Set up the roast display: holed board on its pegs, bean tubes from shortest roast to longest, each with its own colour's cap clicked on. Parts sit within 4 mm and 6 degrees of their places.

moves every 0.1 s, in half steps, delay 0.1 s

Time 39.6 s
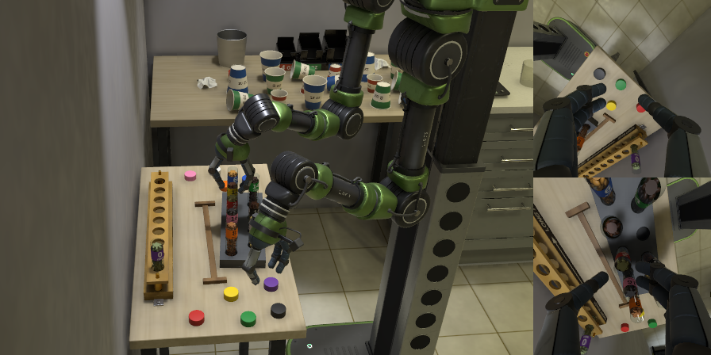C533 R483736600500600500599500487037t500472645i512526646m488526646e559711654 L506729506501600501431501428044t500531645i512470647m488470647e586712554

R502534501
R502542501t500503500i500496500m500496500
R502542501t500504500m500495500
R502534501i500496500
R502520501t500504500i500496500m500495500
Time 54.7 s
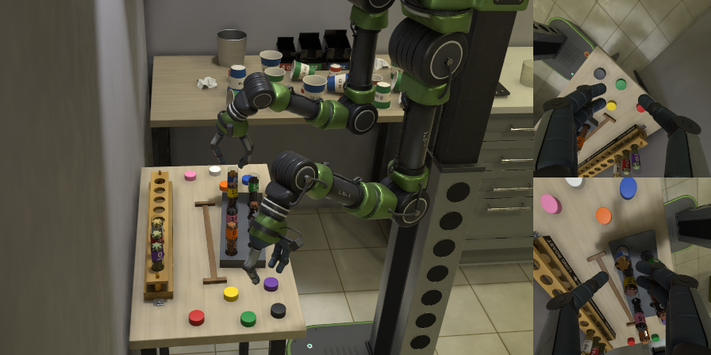C533 R482736631501600500599499487037t500472645i512527647m488527647e571712664 L506728506501600501431501428044t500531645i512470647m488470647e585712554

hold
R503510500
R503520500
R502534501
R502542501t500504500i500496500m500496500
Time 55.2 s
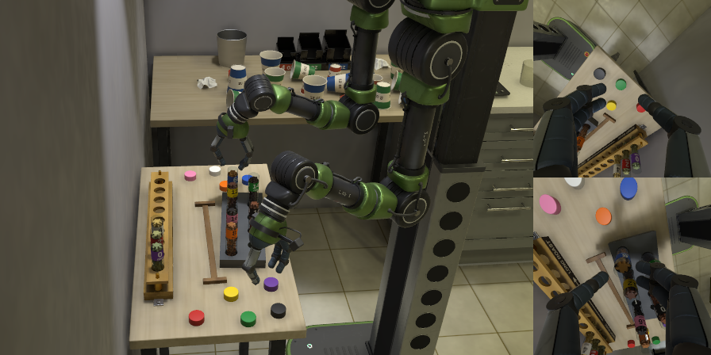C533 R482738631500600500599500487037t500472645i512527647m488527647e572712664 L506728506501600501431501428044t500531645i512470647m488470647e585712554

R502542501t500505500i500495500m500495500
R503536500t500505500i500495500m500495500
R503522500t500505500i500495500m500495500
Rt500505500i500495500m500495500
R502502501t500505500i500495500m500495500
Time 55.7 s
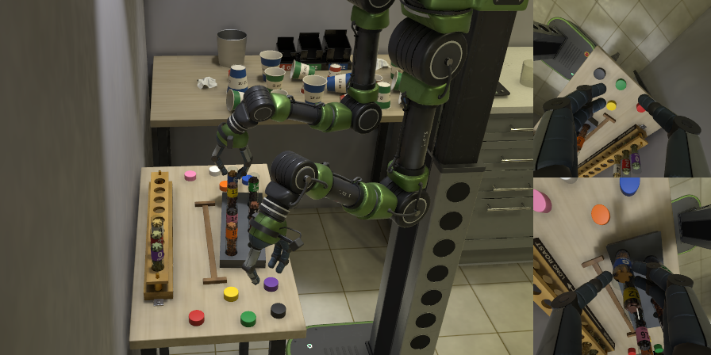C533 R482746631500600500599500487026t500478646i512521647m488521647e574712665 L506728506501600501431501428044t500531645i512470647m488470647e585712554

Rt500499500i500500499m500495500
Rt500503499i500497499m500498499
R502496501t500508497i500494498m500495498
R502484501t500512496i500492498m500494497
R500466500t500509497i500494498m500495498
R494448492i500493498m500494498
